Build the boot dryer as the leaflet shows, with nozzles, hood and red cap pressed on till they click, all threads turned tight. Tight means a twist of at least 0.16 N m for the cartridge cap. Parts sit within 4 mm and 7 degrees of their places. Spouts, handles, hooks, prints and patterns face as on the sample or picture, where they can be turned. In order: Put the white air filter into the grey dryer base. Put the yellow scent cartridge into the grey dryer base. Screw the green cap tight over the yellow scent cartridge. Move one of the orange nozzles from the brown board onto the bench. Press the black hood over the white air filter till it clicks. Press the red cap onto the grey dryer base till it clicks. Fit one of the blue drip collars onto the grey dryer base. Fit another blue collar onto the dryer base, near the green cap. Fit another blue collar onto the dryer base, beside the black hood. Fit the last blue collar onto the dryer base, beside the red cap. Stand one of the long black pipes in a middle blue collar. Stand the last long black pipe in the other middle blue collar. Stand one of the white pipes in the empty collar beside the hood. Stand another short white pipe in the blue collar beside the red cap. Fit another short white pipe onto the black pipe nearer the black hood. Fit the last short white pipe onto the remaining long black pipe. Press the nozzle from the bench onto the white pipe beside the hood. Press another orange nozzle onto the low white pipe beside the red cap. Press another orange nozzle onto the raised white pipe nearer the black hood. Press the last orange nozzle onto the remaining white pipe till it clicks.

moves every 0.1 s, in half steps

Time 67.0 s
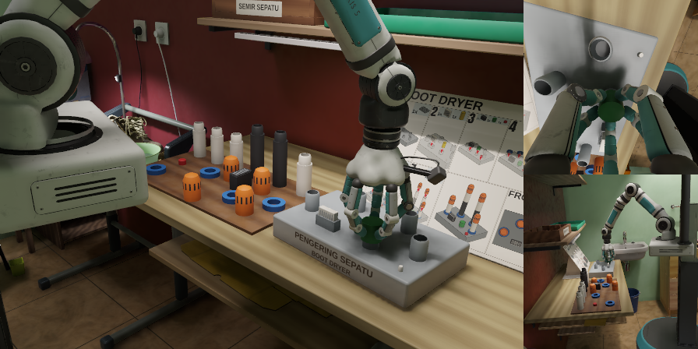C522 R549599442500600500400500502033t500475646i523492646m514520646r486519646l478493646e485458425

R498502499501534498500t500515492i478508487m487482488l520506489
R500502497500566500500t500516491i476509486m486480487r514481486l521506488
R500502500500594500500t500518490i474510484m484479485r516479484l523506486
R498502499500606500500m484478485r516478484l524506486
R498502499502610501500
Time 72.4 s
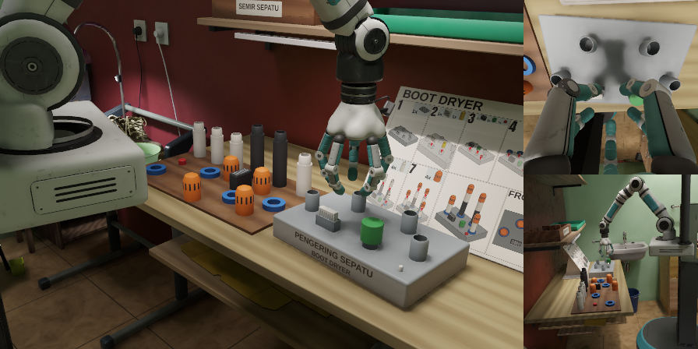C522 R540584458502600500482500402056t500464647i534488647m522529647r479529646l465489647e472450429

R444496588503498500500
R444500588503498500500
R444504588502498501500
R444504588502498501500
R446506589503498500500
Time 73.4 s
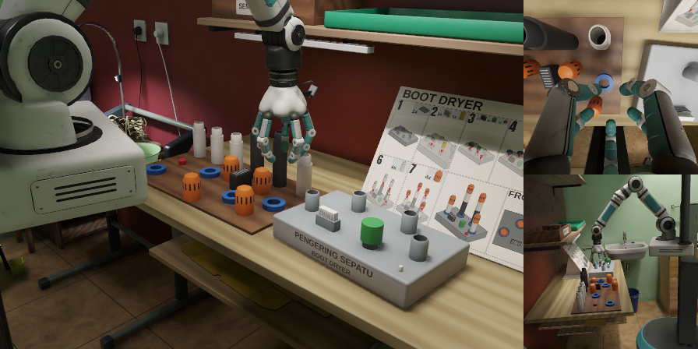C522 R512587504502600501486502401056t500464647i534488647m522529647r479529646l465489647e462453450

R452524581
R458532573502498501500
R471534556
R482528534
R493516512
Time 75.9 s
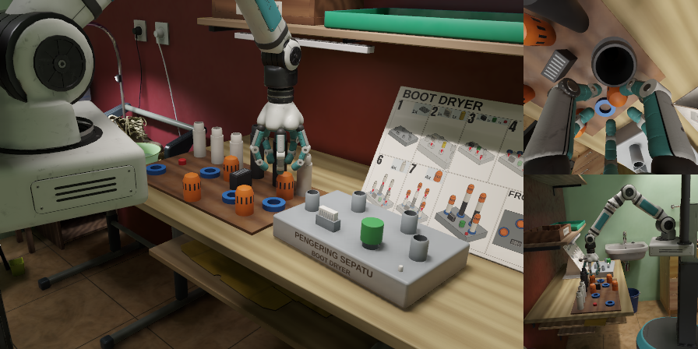C522 R511599520501600501557500418056t500464647i534488647m522529647r479529646l465489647e467464462

hold
hold
R505510496500498500500
R510522493500496500500
R512528494499496502500
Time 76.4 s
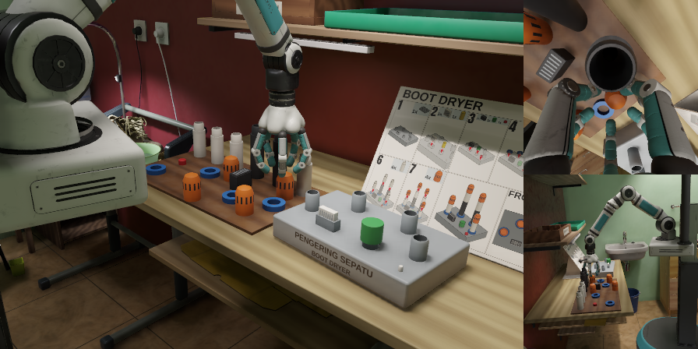C522 R512602520501600500559500419056t500464647i534488647m522529647r479529646l465489647e468466463

R509526494
R505524496500498500500
R504518498
R501512498500498500500
hold
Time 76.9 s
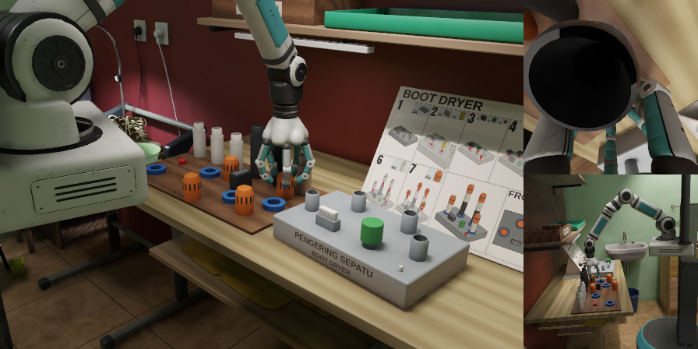C522 R514608520500600500561500421056t500464647i534488647m522529647r479529646l465489647e471470465

hold
R500496497
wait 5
R500498497t500504500i497502500m497497500r502497500l503501500
Rt500505500i495502500m496496500r502496500l505501500
R500500497t500505500i495502500m496496500r502496500l505501500
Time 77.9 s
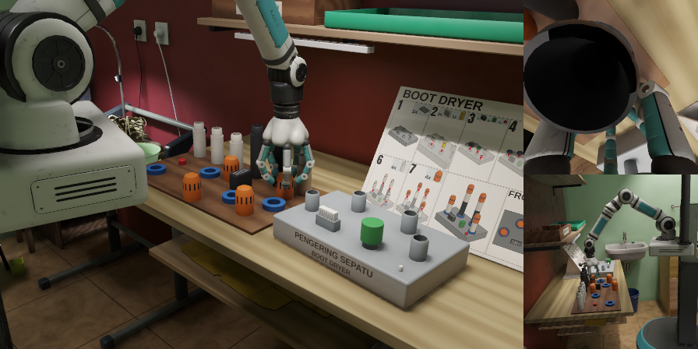C522 R514608520500600500561500421048t500468647i531490647m519526647r481526646l469490647e471470465

Rt500505500i495502500m497495500r503496500l505501500
Rt500505500i495502500m497495500r503496500l505502500
Rt500505500i495502500m497495500r503496500l505502500
Rt500503500i495502500m499499500r503496500l505502500
Rt500500499i499500500r501500500l502501500
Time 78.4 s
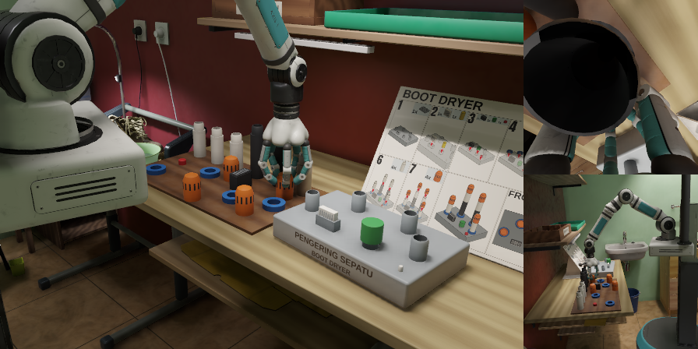C522 R514608520500600500561500421039t500473647i526492647m516523648r483522647l474492647e471470465

R500498497t500513494i483505491m489484491r510487492l516505492
Rt500524487i468510479m479471478r519474480l531510480
R500492497t500525485i466511476m478470476r520472478l533510477
R500484497t500522488i470510481m481473480r518475482l529509481
Rt500522488i470510481
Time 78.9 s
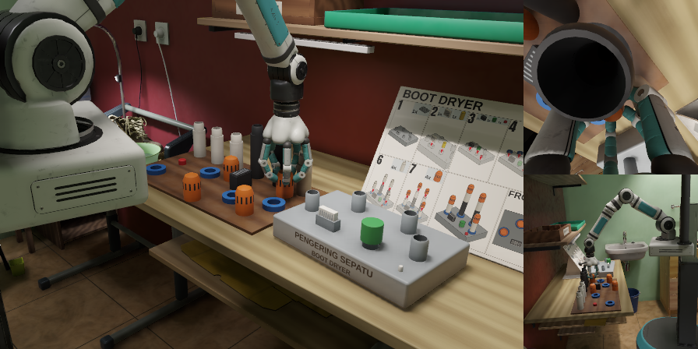C522 R514607520500600500561500421035t500475646i524492646m515521647r485521646l476492646e471470465

hold
hold
hold
R485482494501504498500
R470468487501512498500
R461454466501520498500
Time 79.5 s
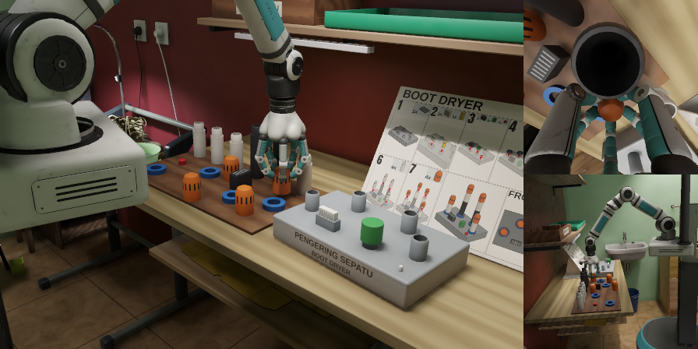C522 R511603519501600500558500418035t500475646i524492646m515521647r485521646l476492646e468466463

R463450440500528497500
R469454417500536497500
R476464405500538497500
R479478402501538498500
R472492404500538500500t500525486i467511477m479470476r520472479l533510478
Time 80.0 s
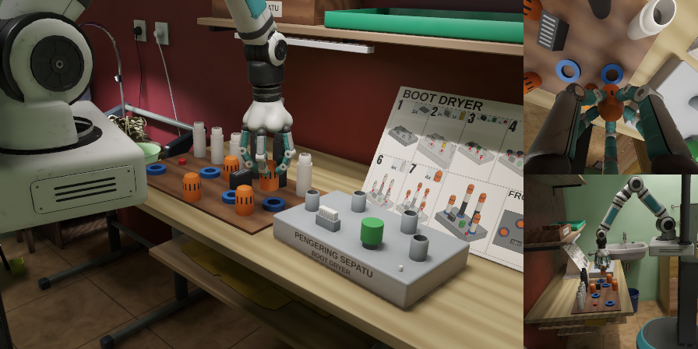C522 R503593498504600500530499405035t500475646i524492646m515521647r485521646l476492646e460451449

R458512409499538502500t500524487i468511478r519473480l532510479
R443530415499538502500t500522488i470510481m481473480r518475482l529509482
R436546425499534502500
R441554436499530502500t500523487i468510479m480471478r519474480l531509480
R458552456500522500500t500522488i469510480m481472479r518475481l530509481
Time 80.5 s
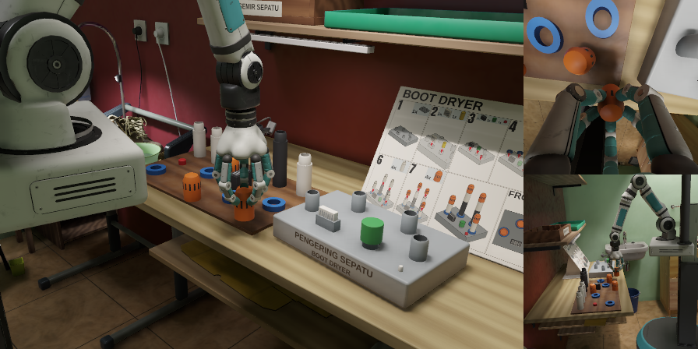C522 R490603477502600499497499400035t500475646i524492646m515521647r485521646l476492646e459448444

R477542478502512501500i470510480r517475482l529509481
R490524490
R496508495500502500500
hold
hold
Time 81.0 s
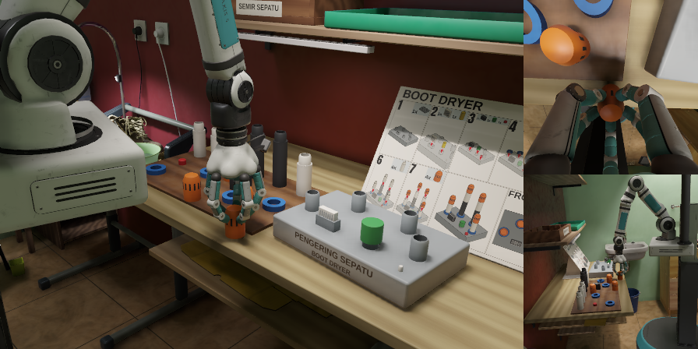C522 R486609474502600499491499400035t500475646i524492646m515521647r485521646l476492646e461451447

R501506498
R502512497500500503500
R501510496
R500502497502500501500
Rt500525486i467511477m479470476r520472479l533510478
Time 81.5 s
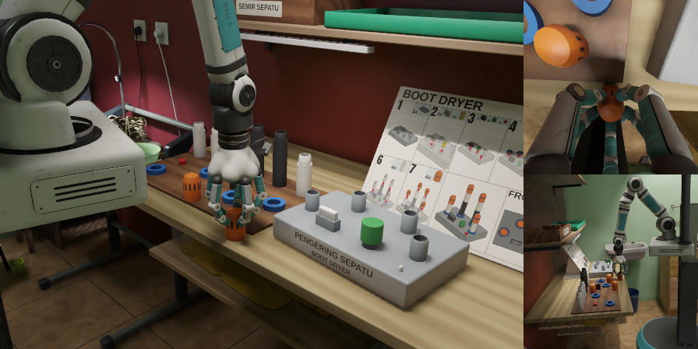C522 R487610474501600500491500400035t500475646i524492646m515521646r485521646l476492646e463452448

Rt500527483i464512473m477467471r522470474l536511474
Rt500522487i470510480m481472479r518475481l530509480
Rt500508497i489504495m493490495r507491495l511503495
R498498496t500499500i500500501m500500501r500500501l500500501
Ri501500500m500501500l499500500
Rt500500499r499500500
Rt500500499i500500499m500500499r500500499l500500499
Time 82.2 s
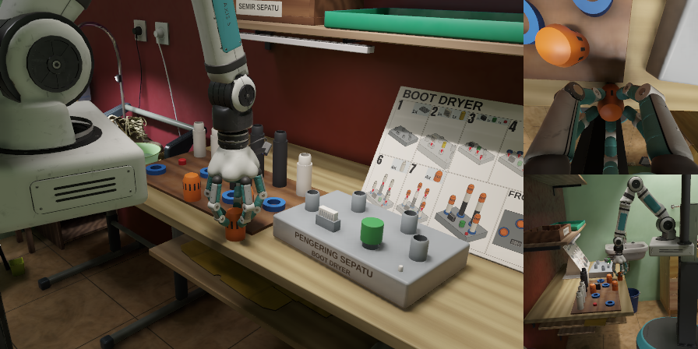C522 R487610474501600500491500400040t500473646i526492647m516523647r483523647l474492646e463452448

R500498497t500498500i502499499m501502499r499502499l498499499
Rt500493500i507498499m505506499r496506499l493498499
R500494497t500489500i511497500m507509500r493509500l489496500
R498478499500496500500t500489501i511497501m507509501r493509501l489496501
R499460502501492498500r496506501l493498501
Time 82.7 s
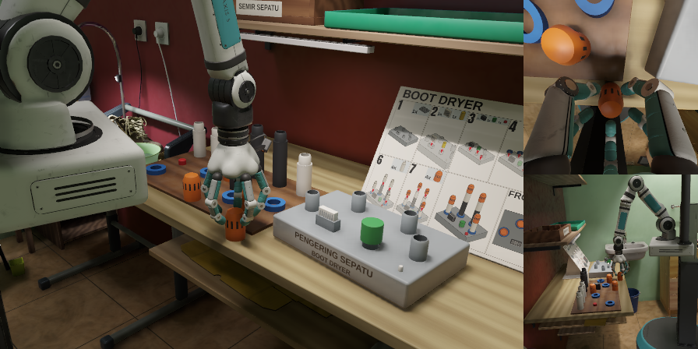C522 R487607474501600500493500400063t500461647i537488647m523532647r477532646l463488646e461451447

R498444516502484497500t500497500i503499500
R496438535502476497500i501499500m500501500
R498448556504470498500
R498464569505464496500
R499476574505462496500
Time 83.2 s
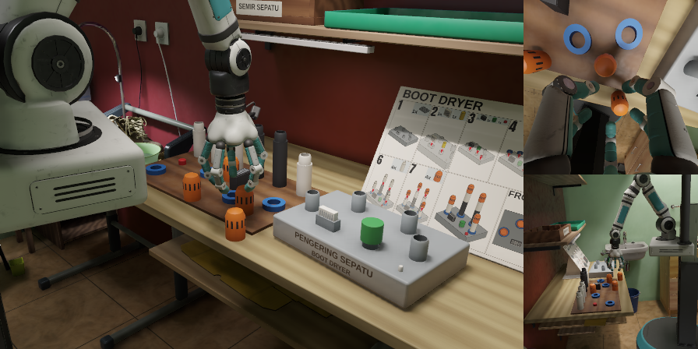C522 R486595487504600504519503402066t500459646i539487647m524533647r476533647l461488646e453445443

R498482576505462496500
R500488577505462496500
R499490579506462495500
R499492579506464495500
R497496578505464494500
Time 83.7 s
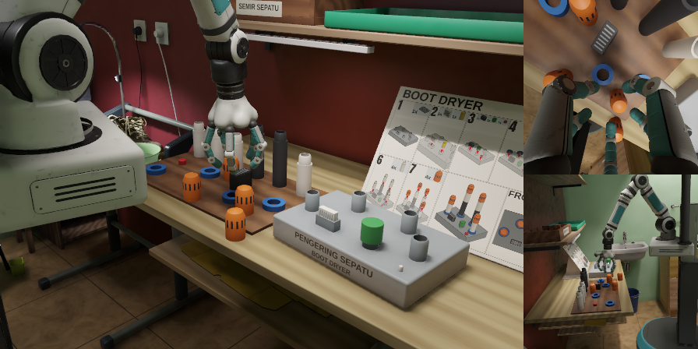C522 R486593507506599509549505413066t500459646i539487647m524533647r476533647l461488646e451448450

R499502579505462494500
R500510580505462494500
R503528577502466494500
R503544570502470494500
R501548548502480497500
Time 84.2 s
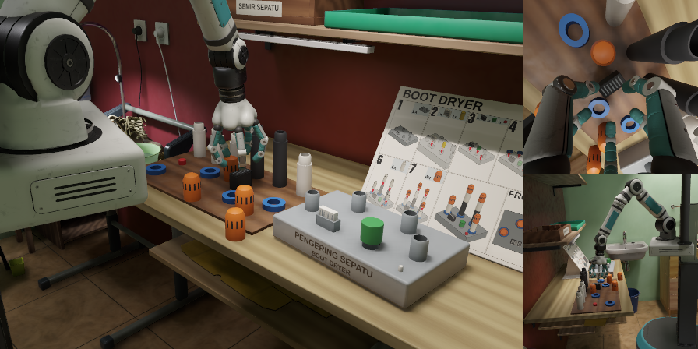C522 R486600530508599513576503435066t500459646i539487647m524533647r476533647l461488646e453457463

R501540526501490498500
R500522510500496500500
hold
hold
hold
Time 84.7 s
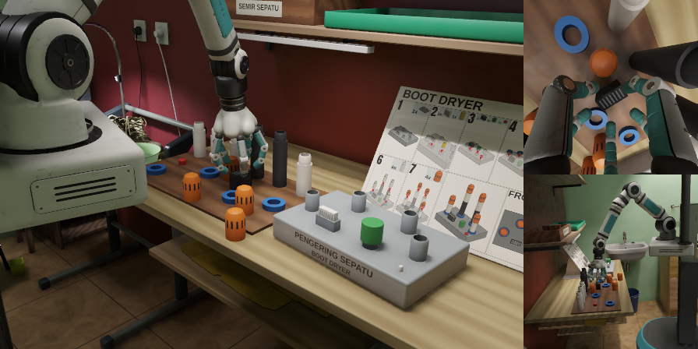C522 R486604532507599513578503437066t500459646i539487647m524533647r476533647l461488646e455462467

R500508500
R500518503500498500500
R500524503
R500524503
R500522500
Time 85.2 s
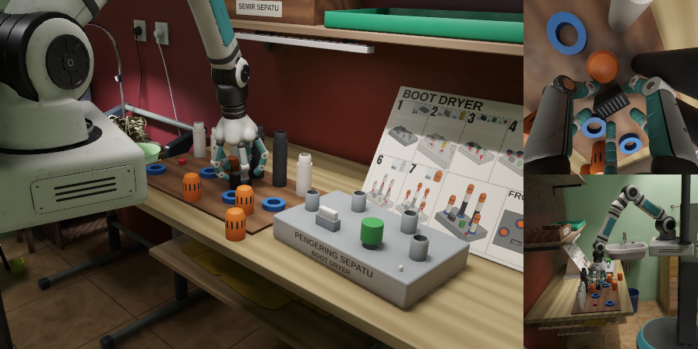C522 R487610534507599513578503438066t500459646i539487647m524533647r476533647l461488646e456465470

R500518500
R500508500
hold
hold
hold
Rt500513503i494502500m495492501r504494502l508502500
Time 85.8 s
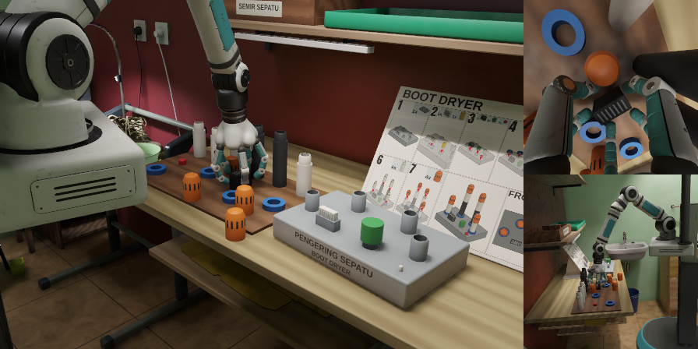C522 R487612534507599513578503438065t500460647i539487647m524533647r476533647l461488646e457467471

hold
Rt500515500m494492500r504494502
Rt500513498i497501500m494491499r506492500l504501500
Ri495501500r507491499l506502500
Ri493501499m496495499r507490498l507502499
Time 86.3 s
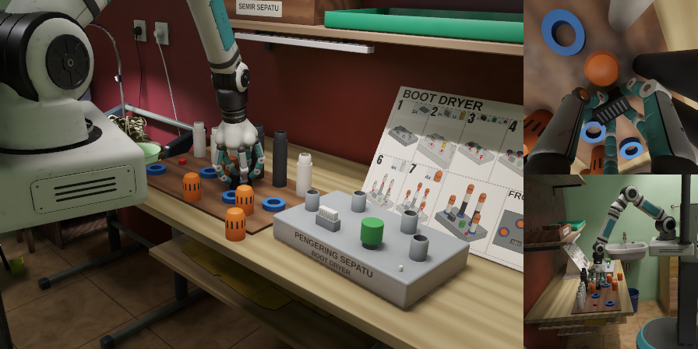C522 R487612534507599513578503438034t500481647i535489648m516523648r485522648l467489648e457467471

Ri492502498m495493497l509503498
Rt500501499i491503496m494491496r504494498l510503496
Rt500502499i490504496m493489495r505492496l511503495
Rt500503498i490505495m494489494r507489494l510503495
hold
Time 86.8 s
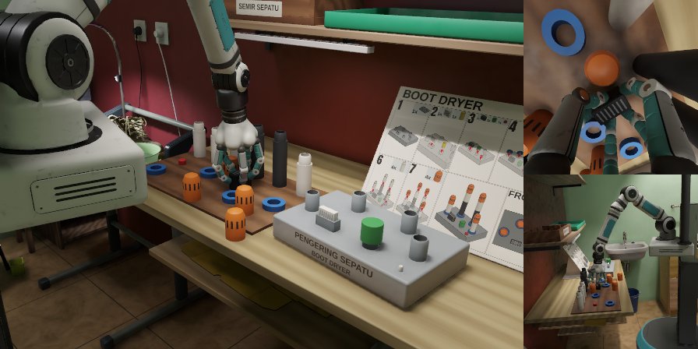C522 R487612534507599513578503438028t500480647i534488647m513520646r487518647l468488647e457467471

Rt500502500i498502500m501500500r502497499l502502500
Rt500503499i497503499m502500500r502497498l503504499
R500492497t500505499i495505500r503495498l504505499
R500486497t500506498i493506499m502498500r504493497l506506498
Rt500506497i491506497m501496499r505490495l507505497
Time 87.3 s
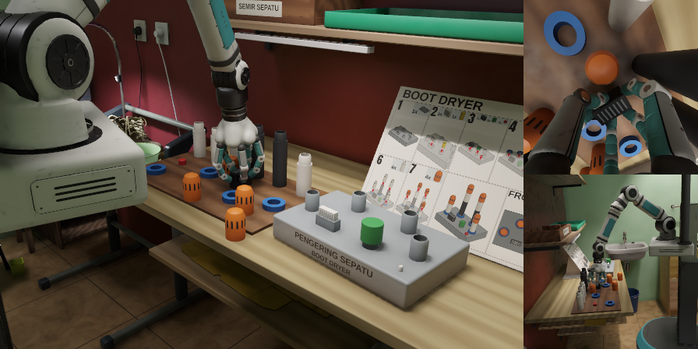C522 R487610534507599513578503438029t500482647i535490648m516522647r488520648l468491647e456466471

R500494497i489505496m500494499r505487494l508503497
hold
hold
R506488489498492499500
R514478475498486499500t500499500i497498498m498498498r500495498l502498499
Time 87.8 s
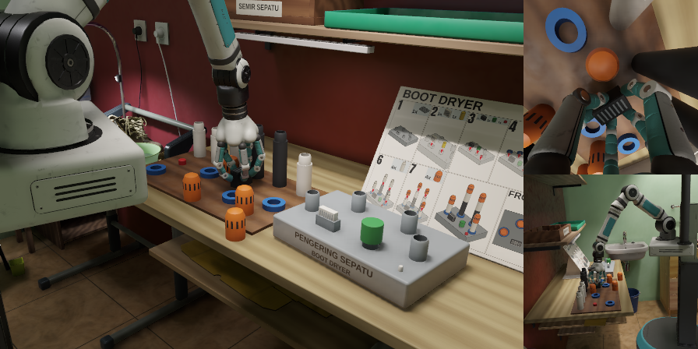C522 R488609533507599512580502441029t500482647i535490647m515521647r488519648l468491647e456466470

R523466460500478497500t500500499i496496498m497497498r501493498l503497500
R529462444500470497500t500501499i494496497m497496497r501491496l504497499
R535462436498466496500t500504499i492498497m498496498r503491496l506499499
R538464433498464496500t500507498i491501497r504491495l508502497
R538468433498464496500t500510497i490504497m500498500l509504496
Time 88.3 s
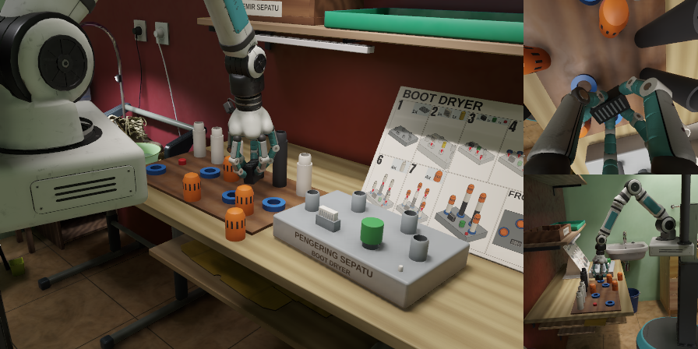C522 R496600518506599514594499466027t500479648i534487646m513518645r487516647l467488647e459457459

R539470432498464496500
R539472432495464496500
R539474432495464496500t500503498i497502501m502501501r501499500l502502500
R539476432498464496500t500504497i496502501r501498500l503503500
R539476432498464496500t500505496i494503500m503500501r502496499l505503499
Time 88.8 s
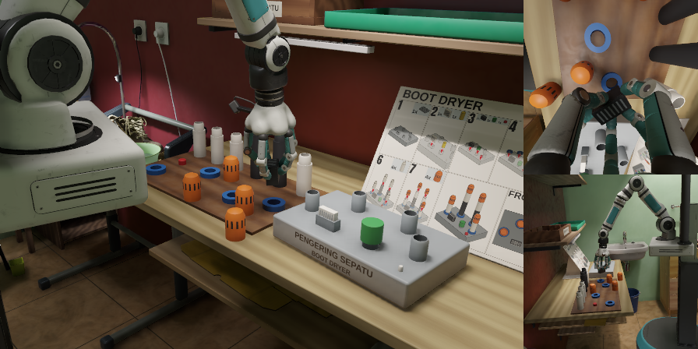C522 R507593500505599514600495499029t500481647i535489648m515521647r488519648l467491647e461451447

R539476432496464495500t500506495i492503498r502493497l507502498
R539478432496464495500t500506496i491502496m502497500r503490495l508501497
R537480430498464496500t500506498i490501496m500495499r503487494l509500497
R539480432498464496500
R540480433498462496500
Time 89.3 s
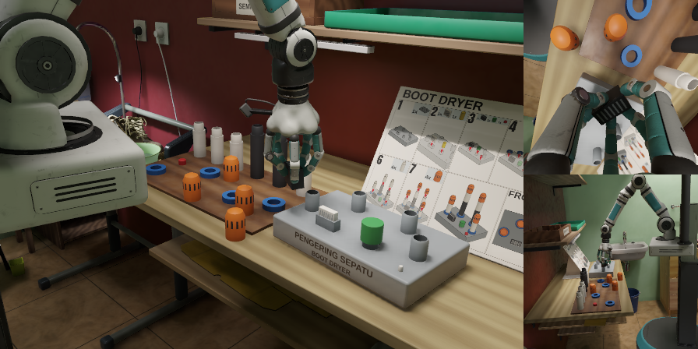C522 R518588482504599513594492532028t500481646i535489647m515520647r488518647l468490647e463447437

R538484433497462498500t500501501i497500499m498499499r501497499l502500500
R538486433498464496500t500502501i496499498m497499498r501496498l503500499
R538488433498464496500t500504500i494500497m497498497r502494497l504501498
R538494433498466496500t500506498i492500496m498498497r502492496l506502497
R534500438498468496500t500507496i491501496m499497498r503491496l507502496
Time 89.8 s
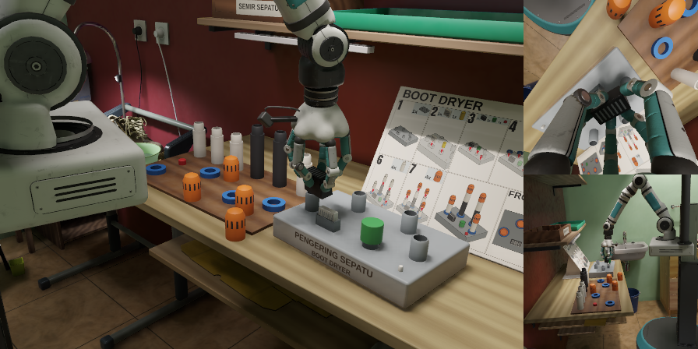C522 R528586465503599513579490561028t500480648i534489646m513520645r487518647l467490647e466446429

R526510452498474496500t500508495i490501497m501497500r503490496l509503496
R518516469500482497500
R509512484498492499500
hold
R497498498
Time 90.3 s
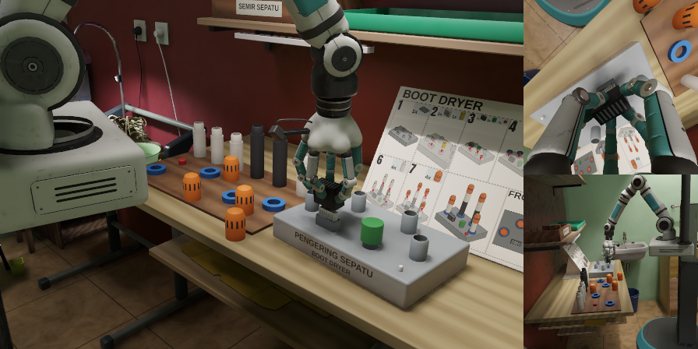C522 R531588459502599513571489569028t500481647i534489646m514520646r488518647l468490646e470447427

hold
hold
hold
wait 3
R497510500497500498500
R496522499494502495500
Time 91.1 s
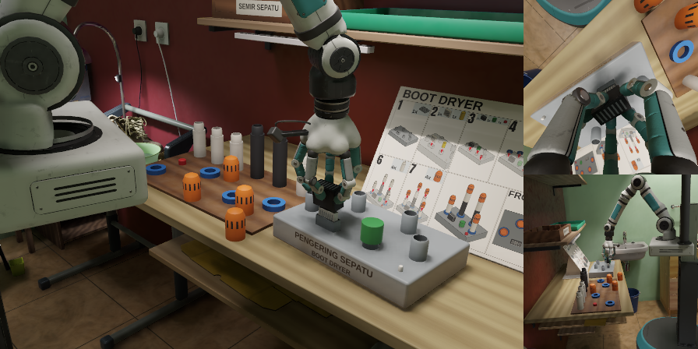C522 R531590459504599511571490569028t500481647i534489646m514520646r488518647l468490646e470448427

R494528501494502495500
R496526499
R499516494
R503506492502500501500
R504502491506500505500
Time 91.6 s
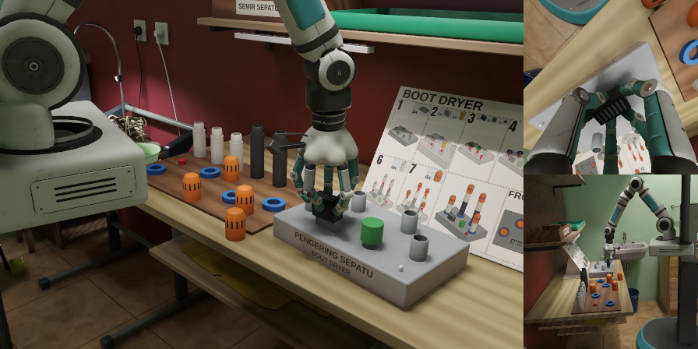C522 R531595459504599509572490569028t500481647i534489646m514520646r488518647l468490646e473450429

R505500494510500507500
R504500498
R503500502502500504500
R504500505495500506500
R504500505492500511500
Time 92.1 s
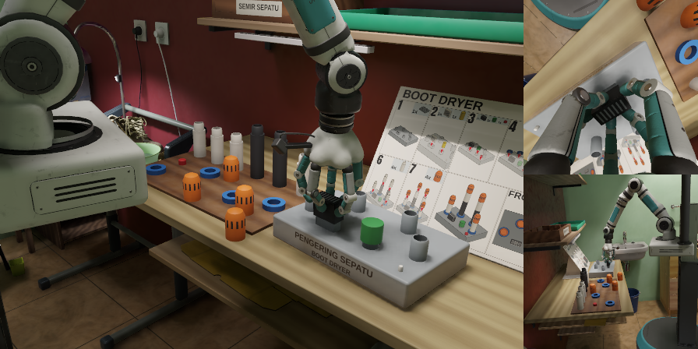C522 R532595459499599512572492569028t500481647i534489646m514520646r488518647l468490646e475452429

R505502504489500512500
R506502502489500512500t500501500i498501501m501500501r501498500l502500501
R502504501t500502499r501497499l503499501
R498504499t500504499i496502501m501499501r501495498l505499501
Rt500506498i494502500m501498500r502493496l507500500
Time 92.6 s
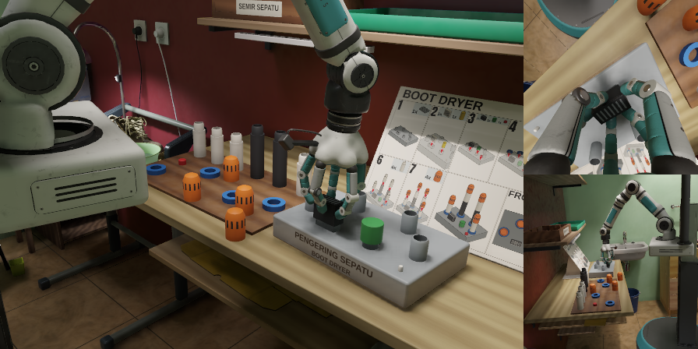C522 R532597460492600505573503569029t500480648i535489648m515521647r488518648l468489648e479455431

Rt500507496i492502498m500497499r502491495l508500498
Rt500509495i490502496m500496498r502491495l509501497
hold
Rt500506497i490503496m496494497r504494497l510504496
R500504500t500514493i478507491m488484491r511484490l522508490
